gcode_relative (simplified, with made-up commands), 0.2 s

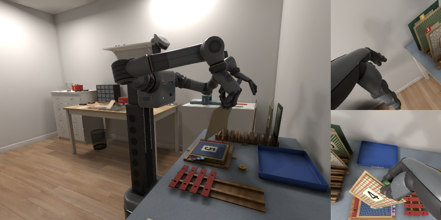R 557 -345 237, -27 40 -87, 86 -31 -41, 0, tips 17 39 123, 24 55 124, 6 54 124, -13 42 57. L 598 154 233, 0 0 -100, -100 0 0, 96, tips 17 13 122, 29 -106 123, 6 -107 125, -18 -107 121. Base. Camera 655 -1052 348, -46 87 -19, 89 46 -3

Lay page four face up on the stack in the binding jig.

T1 G91 G1 X-8.0 Y-20.3 Z-12.0 A4.2 B4.8 C-4.8 S0.0
